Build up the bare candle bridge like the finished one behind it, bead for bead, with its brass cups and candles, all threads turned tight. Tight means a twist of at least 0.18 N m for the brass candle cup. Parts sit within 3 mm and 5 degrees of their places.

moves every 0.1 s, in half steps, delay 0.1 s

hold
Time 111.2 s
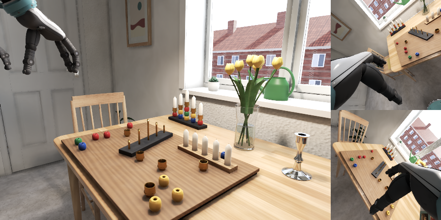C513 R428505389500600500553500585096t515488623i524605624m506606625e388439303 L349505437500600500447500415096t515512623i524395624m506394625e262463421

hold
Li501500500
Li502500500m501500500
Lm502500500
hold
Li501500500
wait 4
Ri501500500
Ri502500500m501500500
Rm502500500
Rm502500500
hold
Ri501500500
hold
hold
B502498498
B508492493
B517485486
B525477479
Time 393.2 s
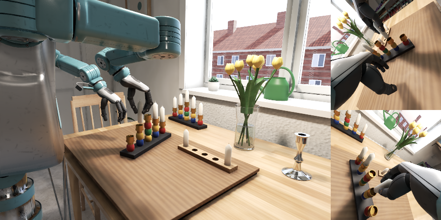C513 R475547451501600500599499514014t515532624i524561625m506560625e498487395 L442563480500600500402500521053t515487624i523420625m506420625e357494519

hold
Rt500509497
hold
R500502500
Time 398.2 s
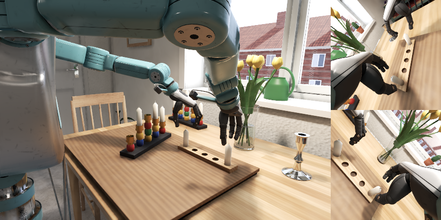C513 R551561414500600500567500574052t515513624i524580625m506580625e511483334 L520561453500600500400500504052t515487624i523420625m506420625e429499478

L500530500t500488500i500511500m500511500
L501546497t500488500i500512500m500512500
L502552499t500489500i500512500m500512500
L500550500t500490500i500505500m500510500
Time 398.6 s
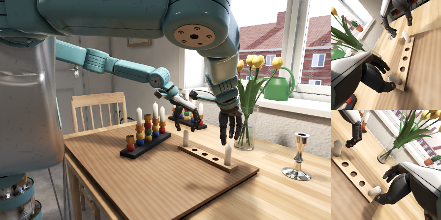C513 R551561414500600500567500574052t515513624i524580625m506580625e511483334 L520567453500600500400500503034t515478625i524429626m506429625e429502476

L500540500t500495500i500506500m501505500
L500528500t500496500i500504500m501504500
L500516500t500498499i500502499
L500506500t501486496i499507498m499507498
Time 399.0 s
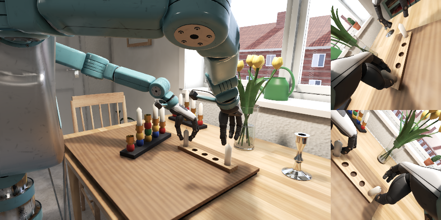C513 R551561414500600500567500574052t515513624i524580625m506580625e511483334 L520575453500600500400500503018t515470625i524436626m506437625e429507471

Lt502476491i498511496m499511495
Lt502476491i498512496m499512495
Lt502478492
Lt501481493m499510495
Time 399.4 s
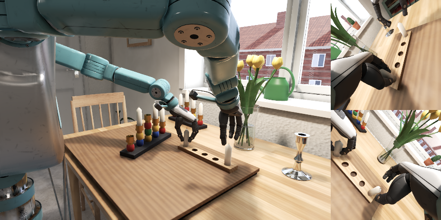C513 R551561414500600500567500574052t515513624i524580625m506580625e511483334 L520576453500600500400500503012t516466624i523439625m506439625e429507471

L500496500t501483494i499509497m500509496
L500480500t501485495i499508498m500507497
L496462498t500487496i499507498
L480452482498506501500t500489496i499506498m500506497
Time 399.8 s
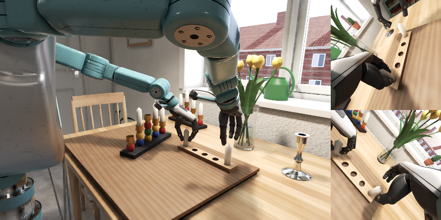C513 R551561414500600500567500574052t515513624i524580625m506580625e511483334 L520575453500600500400500503012t516467624i523439625m506440625e429506472

L460450461498512501500t500491497m500505498
L443456446500514500500t500492497i499505498
L431466437500516500500t500491497
L421470441500516500500t500488497m499506498
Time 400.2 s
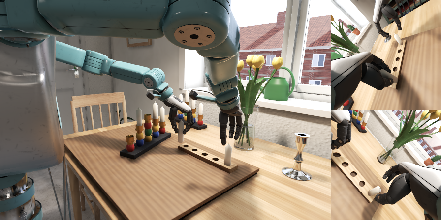C513 R551561414500600500567500574052t515513624i524580625m506580625e511483334 L513565446500600500400500510013t516468624i523439625m507440625e425503482

L415472449498516501500t501484495i499507498m499507497
L408472465498516501500t501482494i499508497m499508496
L403472480499518503500t501484495i499508498
L401472500499518503500t501485496m500508497
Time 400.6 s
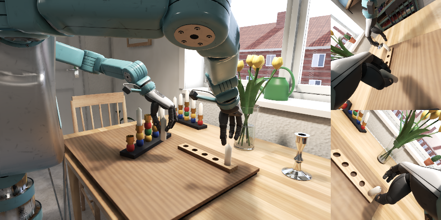C513 R551561414500600500567500574052t515513624i524580625m506580625e511483334 L495559435501600500402501521013t516467624i523439625m506440625e419503491

L402474513499516503500t500486496i499507498m500507497
L411482520501514502500t500487496
L422490518500514500500t500489497i499505499m500506498
L445502513498510501500t500492497i499504499m500505498e461492529
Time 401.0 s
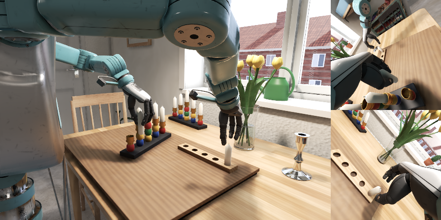C513 R551561414500600500567500574052t515513624i524580625m506580625e511483334 L475553437501600500405500532013t515467624i524440625m506440625e407501503

L468512508499506503500t500493498i499503499m500504498
L486512504t500495499i500502499m500503499
Lt500495499
Lt500493498i500503499
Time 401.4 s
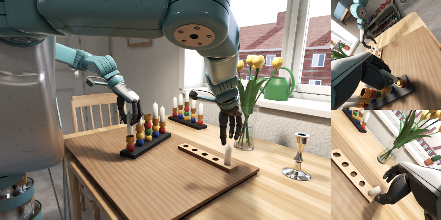C513 R551561414500600500567500574052t515513624i524580625m506580625e511482334 L467554439500600500407500537014t515468624i523439625m506440625e401500507

Lm500504498
Li499504499m500505498
R500508500t500507500i500495500m501495500
R499522498t500512500i500489500m501489500 L500504500t500492498
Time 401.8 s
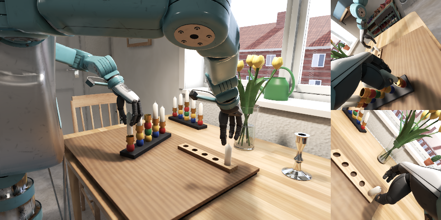C513 R551561414500600500567500574052t515513624i524580625m506580625e511482334 L467555439500600500407500537014t515468624i524439625m507439625e401500507

R499536498503500501500t500513500i500488500m500488500 L500510500t500491498
R499548498t500511500i500489500m500488500 L498518501
R500552500t500507500i500493500m500496500 L500522500
R500546500t501508498i499496500m500495499 L500522500t500493498
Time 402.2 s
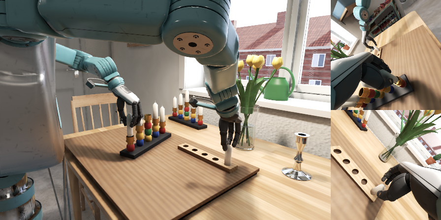C513 R551567413500600501567500574030t515524624i524569625m506569625e511486335 L467556439500600500407500537014t515468624i524439625m507440625e401501507

R500534500t500501500i500499500m500498500 L500518500t500494498i499503499
R500522500t500502500i500498500 L500514500t500495499m500504499
R500512500t501512496i499493498m500494497 Li500502500m500503499
Rt503528488i498486495m499487494 L500502500t500494499
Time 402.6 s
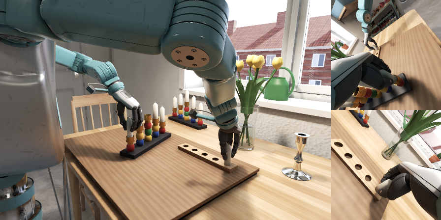C513 R551576414500600501567500574019t516530624i524564625m507564625e511490337 L467561439500600500407500537014t515469624i523439625m507440625e401504506

Rt504534484i497483494m499483492
Rt503531486i497483494 Lt500495499
Lt500497499i499501499m500502499
Rt502527487i498485494m499485493
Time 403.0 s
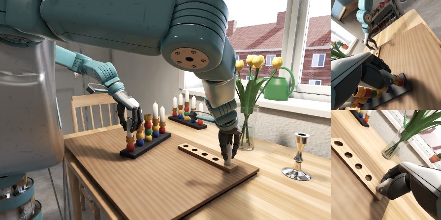C513 R551576413500600501567499574012t516535623i524561625m506562624e511491337 L467561439500600500407500537014t515469625i524439626m507440625e401504506

R500490500t502523490i498488496m499488495 Lt500498499
R500474500t501519493i498490497m499490496 Li500501500
R500464500t501515495i498492497m499492497 Lt501494499i500502500m499503499
R500462500t500512496i499493498m500493498e502474492 Lt501489497i500504499m499505498
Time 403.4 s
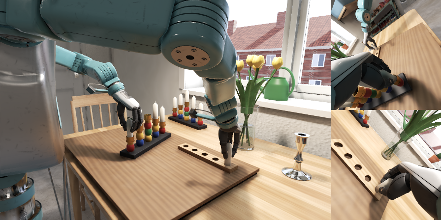C513 R551575413500600501567500574012t516535623i524561625m506562625e511490337 L467561439500600500407500537015t515469624i523439625m507440625e401504506

R500472500t500510497m500494498 Lt501488497i499505499
R498486501t500510497i499494498 Lt501490497
Rt500510497 Lt501492498i499504499
Ri499495498m500495498 Lt500494499i499503499m500504499
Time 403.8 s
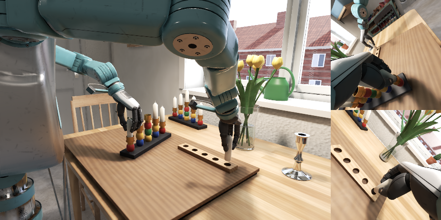C513 R551568413500600501567499574013t516534624i524561625m506562625e511486335 L467561439500600500407500537013t515468624i524439625m506440625e401504506

Lt500495499
R498500501t501512496i499494498m500494497 Lt500496499i500502499m500502499
R484494512498506501500t501514495i499492498m500492497 L500500500502502499500t500498500i500501500m500501500
R465484526498514501500t501515495 L500500500502504499500t500500499i500499500m500499500
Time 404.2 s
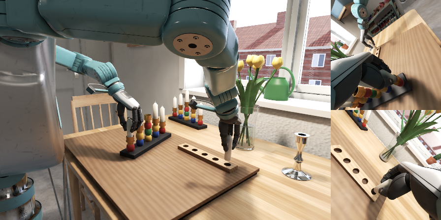C513 R551568414500600501567499574013t515533624i524561625m506562625e511486335 L467561439500600500407500537014t515469625i523439625m506440625e401504506

R443474545500524500500t501516495 L500500500500504500500t500501500i500498500m500498500
R428466554500532500500t501515495 L500498500t500501500i500498500m500498500
R417462560500536500500t501514496e506498552 L500480500t500502500i500497500m500497500
R414460562500538500500t500512496i498493498m499493497e506494571 L498458501t500505500i500494500m500494500
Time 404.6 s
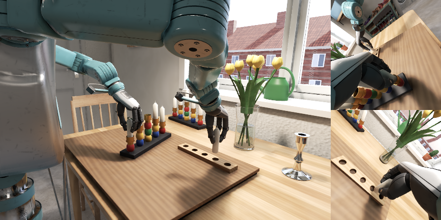C513 R540563422499600500578500563013t516534624i524561625m507562625e512487339 L467561439500600500408500539017t515470624i524437625m506438625e401504507

R412460563500540500500i498494498e503496585 L496434505500498500500t500511500i500489500m500489500
R412462563500540500500t500511497m499494498e499500597 L491424515t500515500i500485500m500485500
R413462565498538501500t501510497i499495498e491500607 L473432540500496500500i500488500m500487500
R415460564498538501500m500495498e482496612 L455452568500494500500
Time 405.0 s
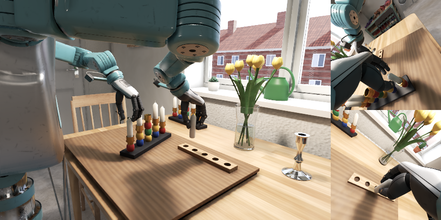C513 R522555435500600501592500538013t515533624i523561625m506562625e513486356 L466548440500600500408500538037t515479625i524427626m506427626e401496509

R412460563497538499500t501510497e471496614 L444470581500492500500
R412460563499538498500e461498616 L442484585500492500500
R414460562500538500500e452498612 L443490587500494500500
R416462561500538500500e440484612 L441492588501494502500
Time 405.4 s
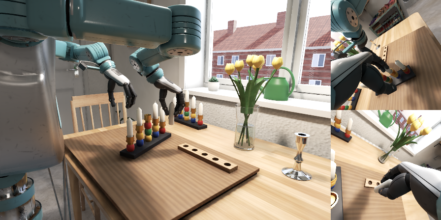C513 R503547449500600500599500512013t515533624i523561625m506561625e507485379 L456541456501600500406500534052t515486624i524420626m506419625e383490518

R419468559498536501500e435466601 L441492588501492502500
R428476554498530501500e432472589 L441492588500492500500
R447492540500522500500 L440494586498494501500
R468504524502514499500 L440492586498494501500
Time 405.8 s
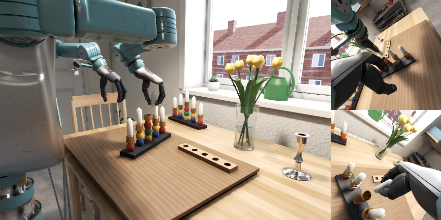C513 R488540460500600500599500488013t515533624i523561625m506561625e494481401 L445539472500600500404500529052t515487624i524420626m506419625e359485520

R485508509t500511497m500494498 L443492587501492502500
L445494586501492502500
R500502500 L448498579500494500500
L455504568500496500500
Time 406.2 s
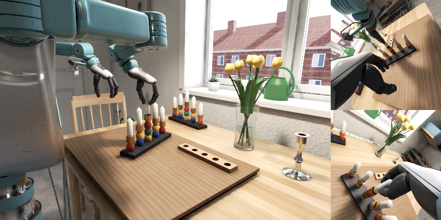C513 R482540464500600500598500479013t515533624i523561625m506561625e489482405 L431538493500600500403500524052t515487624i524420626m506419625e338482516

L468512548501496502500
L482518528
Rt500509497m500495498 L493514511
L498506504
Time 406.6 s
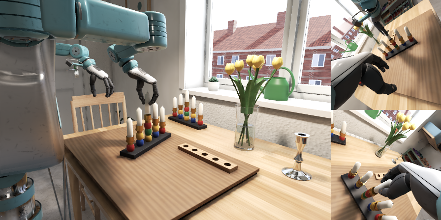C513 R482541464500600500598500480013t515533624i523561625m506561625e489482405 L424540504500600500402500521052t515487624i524420626m506419625e330481513

Ri500496499
hold
Rt501511497i499495499
R500502500m500494498
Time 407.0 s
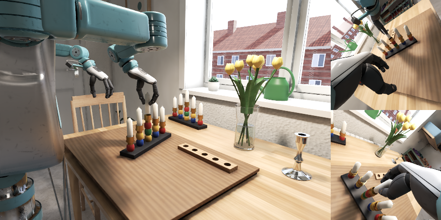C513 R482541464500600500598500480013t515533624i524561625m506562625e489482405 L423540504500600500402500521052t515487624i524420626m506419625e329481513

R500504500498502501500
R500510500m500495498
R498516501t500509498
R500520500t500508498i499496499m500496498
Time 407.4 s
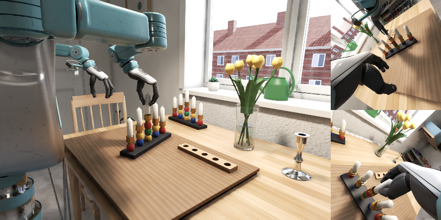C513 R482542464499600499598500479013t515533624i524561625m506562625e489483405 L423540504500600500402500521052t515487624i524420626m506419625e329481513

R500520500t500507498
R500518500t500506498i500497499m500497499
R500514500t500505499i500498499
R500508500m500498499
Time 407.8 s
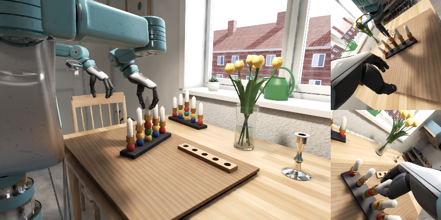C513 R482546464499600499598500479014t515532624i524561625m507562625e489485406 L423540504500600500402500521052t515487624i524420626m506419625e330481513

Rm500497499
hold
hold
R500500500500502500500t500503499i500499499m500498499
R500500500500504500500t500500499i500499500m500500499
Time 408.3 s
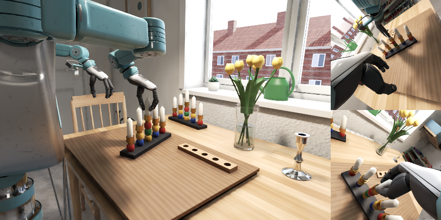C513 R482547464500600499598500479014t515532624i524561625m507562625e488486406 L423540504500600500402500521052t515487624i524420626m506419625e330481513

Rt500499500i500501500m500501500
R500496500t500498500i500502500m500502500
R500478500t500498500i500503500m500503500
R502454499t500497500i500503500m500503500
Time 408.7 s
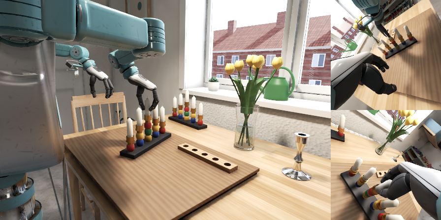C513 R482547464500600499597500477017t515531624i524562625m507563625e488486406 L423540504500600500402500521052t515487624i524420626m506419625e330481513

R506428494t500492500i500509500m500508500e512456493
R510416482t500487500i500513500m500513500e518444484
R528430454t500486500i500514500m500514500e538434458
R548458428e551426434
